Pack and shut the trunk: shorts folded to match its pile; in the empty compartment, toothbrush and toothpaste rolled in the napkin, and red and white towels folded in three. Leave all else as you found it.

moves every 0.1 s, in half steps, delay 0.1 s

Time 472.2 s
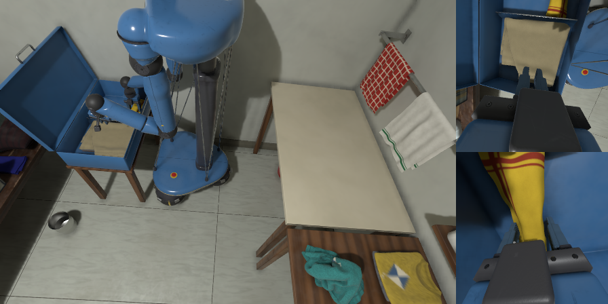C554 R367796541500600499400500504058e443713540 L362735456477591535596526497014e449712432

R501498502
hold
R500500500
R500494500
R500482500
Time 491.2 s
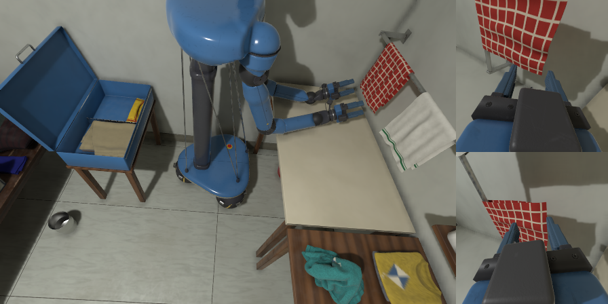C554 R696686468587450497550587498058e570706443 L698686512586450497550586498060e570707532

hold
R522500500 L519500497
R547502499 L538500496
R556502496 L546500497
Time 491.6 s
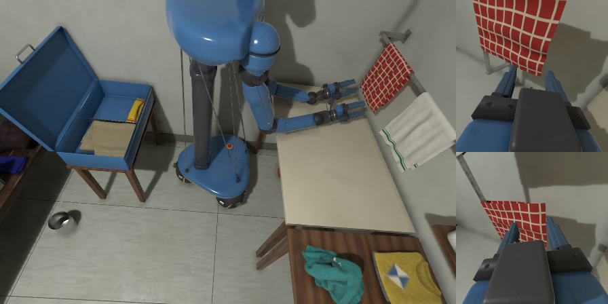C554 R701686468586450497550586498058e575703444 L702686511586450497550586498060e574705531

R553504498 L543500496
R538498499 L532496497
R524492499 L521492498
R520492499 L516490496
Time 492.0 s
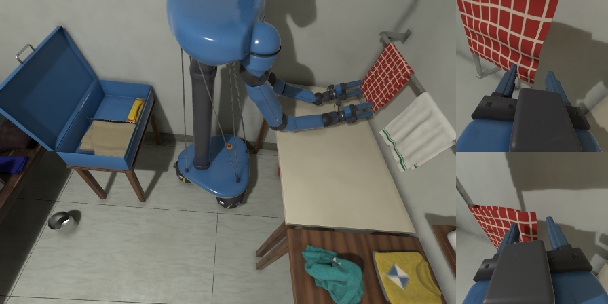C554 R710686467586450497550587498058e583699446 L709685511586450497550586498060e581702530

R520492499 L516488496
R513488500 L511486499
R504480500 L504482500
R498476501 L500476500
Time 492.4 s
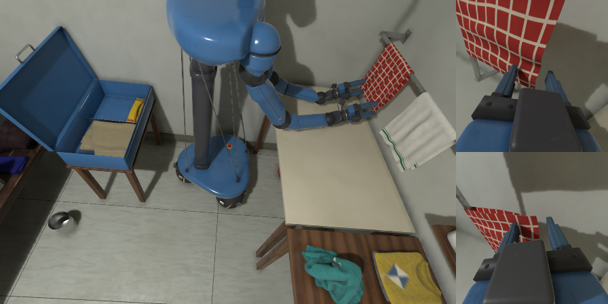C554 R713683467587450497550587498058e587697446 L712682510586450497550586498060e584700529

R496476500 L497474499
R498476501 L497476499
R500478500 L500480500
R500486500 L500488500
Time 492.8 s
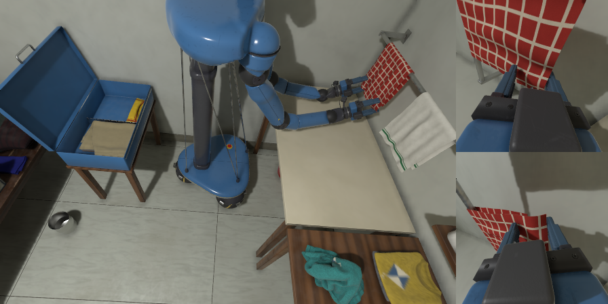C554 R713678467587450497550587498058e586697446 L712677510586450497550586498060e584701530

hold
hold
hold
hold
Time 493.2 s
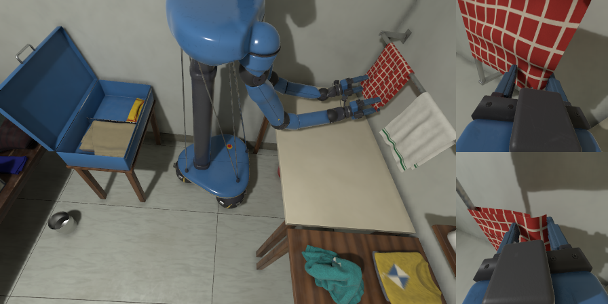C554 R713677467587450497550587498058e586698446 L712676510586450497550586498060e584701530

L498498501
hold
hold
hold
hold
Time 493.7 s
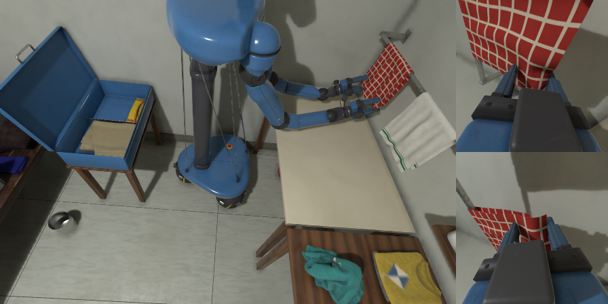C554 R713677467587450497550587498058e586697446 L712676510586450497550586498060e583701530

hold
R500504500500500500460 L500504500500500500490
R502510499500500500490 L502508499500500500490
R502512499500500500490 L502510499500500500490
R500510500502500499490 L500510500
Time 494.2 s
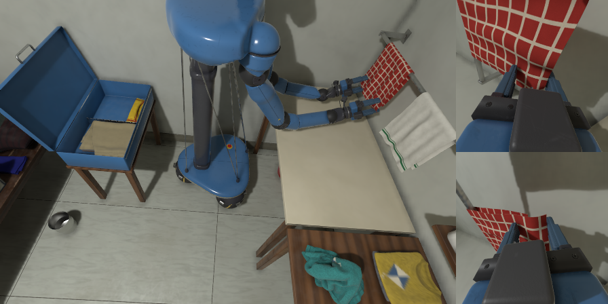C554 R713679467587450497550587498049e586697446 L712678510586450497550586498050e584701530

R498508501500500500490 L498510501500500500490
R498506501500500500490 L498508501500500500490
R500504500500500500490 L500504500500500500490
R500500500500500500490 L500500500500500500490
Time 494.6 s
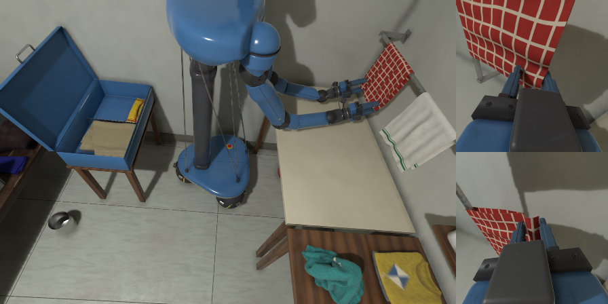C554 R713681467587450497550587498025e587697446 L712680510586450497550586498040e584701530

R500500500500500500490 L500500500500500500490
R500500500500500500490 L500500500500500500490
R500500500500500500490 L500498500500500500490
R500500500500500500490 L500498500500500500470
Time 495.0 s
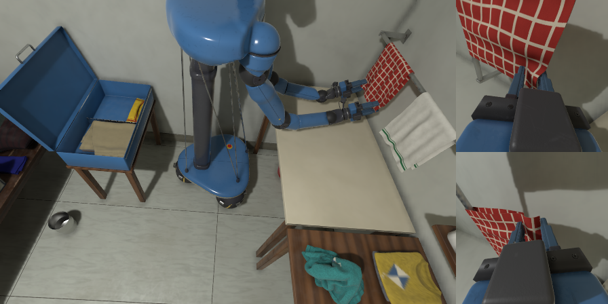C554 R713681467587450497550587498025e587697446 L712680510586450497550586498024e584701530

R500498500500500500490
R497498499500500500490
R497500499500500500490
R500500500500500500492
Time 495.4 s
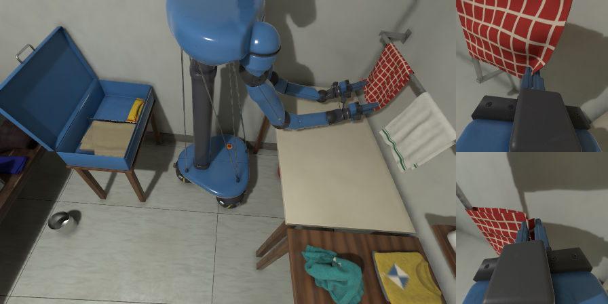C554 R713681467587450497550587498016e586697446 L712680510586450497550586498005e584701530

R500498500500500500492
R500500500500500500492
hold
R500498500500500500495
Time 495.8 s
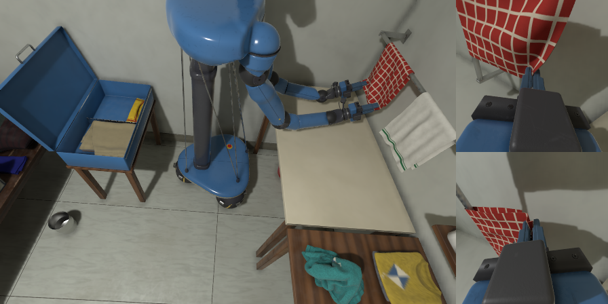C554 R713681467587450497550587498009e587697446 L712680510586450497550587498002e584701530

R498498501500500500495
hold
R500500500
hold
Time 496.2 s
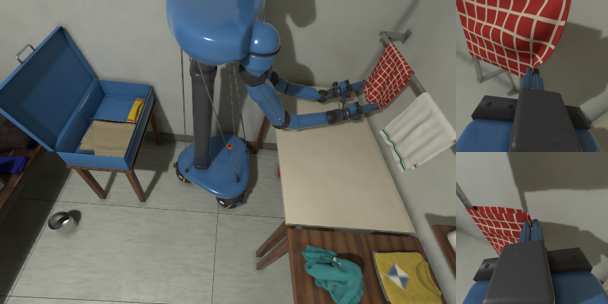C554 R713681467587450497550587498006e587697446 L712680510586450497550586498002e584701530

hold
hold
hold
hold
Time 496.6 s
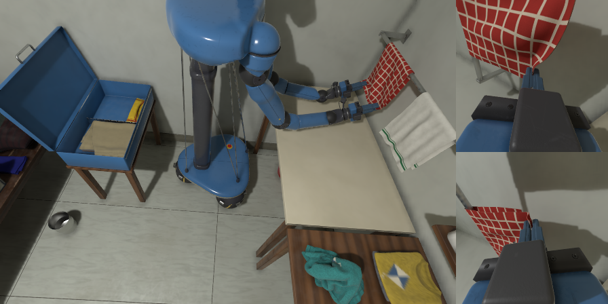C554 R713681467587450497550587498006e587697446 L712680510586450497550586498002e584701530

hold
hold
hold
hold
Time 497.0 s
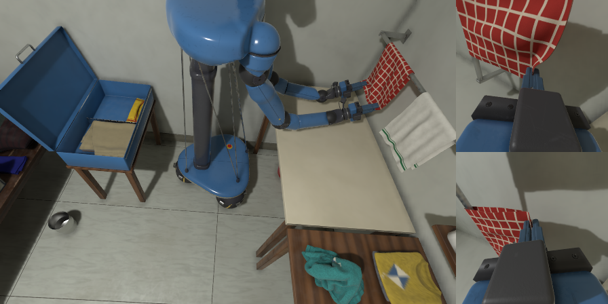C554 R713681467587450497550587498006e587697446 L712680510586450497550586498002e584701530

hold
hold
hold
hold
hold
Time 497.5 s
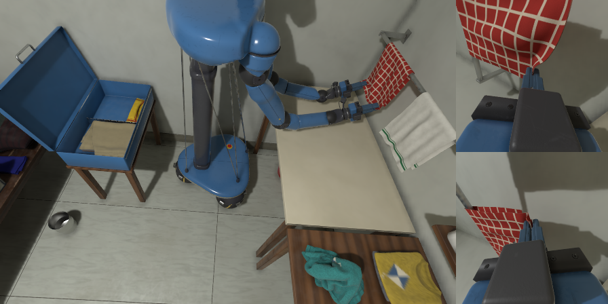C554 R713681467587450497550587498006e587697446 L712680510586450497550586498002e584701530

hold
hold
hold
hold
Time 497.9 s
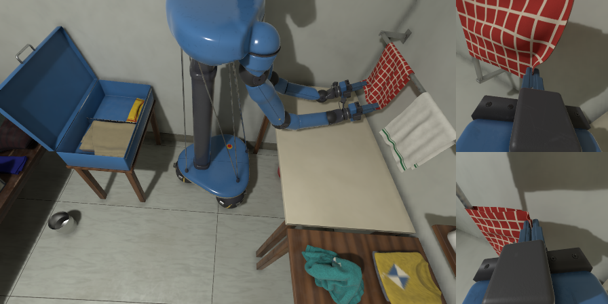C554 R713681467587450497550587498006e587697446 L712680510586450497550586498002e584701530

hold
hold
hold
hold
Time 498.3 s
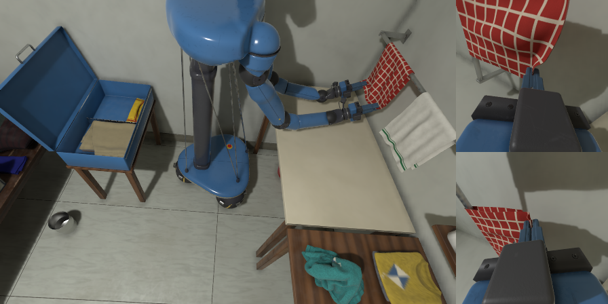C554 R713681467587450497550587498006e587697446 L712680510586450497550586498002e584701530

hold
hold
hold
hold
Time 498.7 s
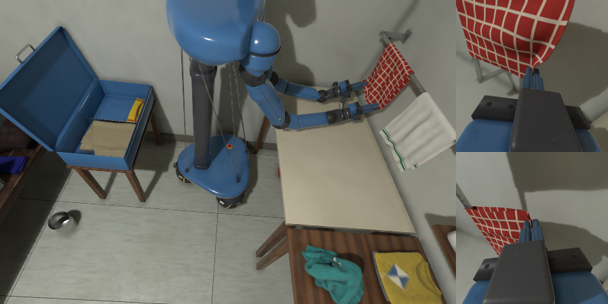C554 R713681467587450497550587498006e587697446 L712680510586450497550586498002e584701530

hold
hold
hold
hold
hold
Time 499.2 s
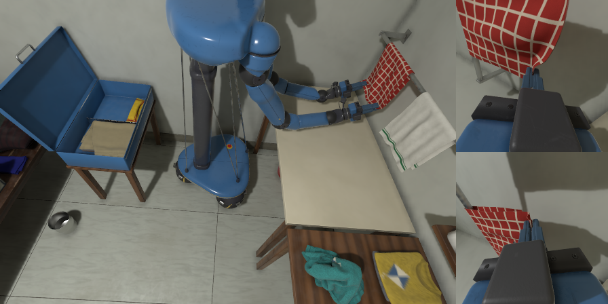C554 R713681467587450497550587498006e587697446 L712680510586450497550586498002e584701530

hold
hold
hold
hold
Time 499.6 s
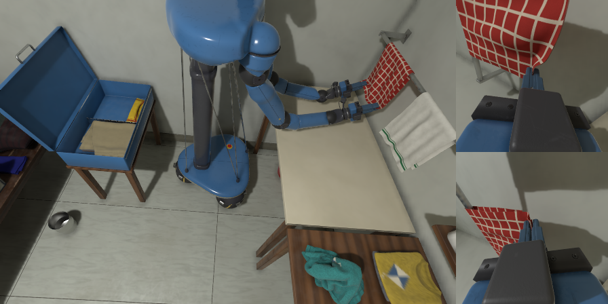C554 R713681467587450497550587498006e587697446 L712680510586450497550586498002e584701530

hold
hold
hold
B495500500
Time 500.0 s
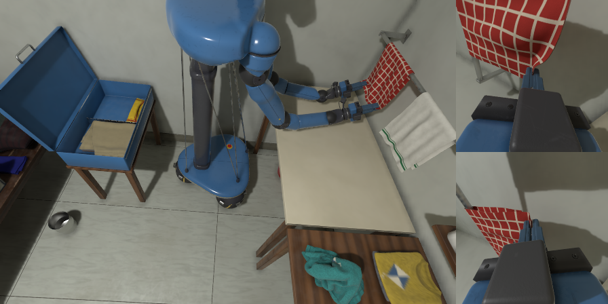C554 R713681467587450497550587498006e587697446 L712680510586450497550586498002e584701530

B482500499
B467500499
B456500498
B451500498
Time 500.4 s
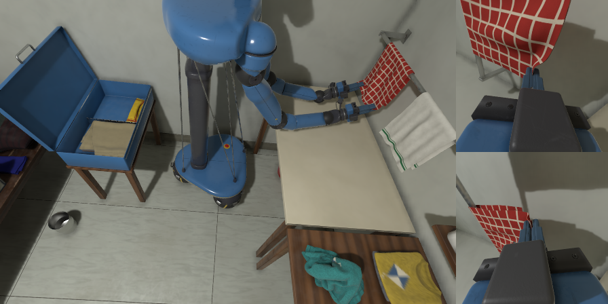C554 R704682467587450497550587498006e574697446 L704681510587450497550587498002e571700530

B452500498
L502502499 B462500498
B476500499
hold
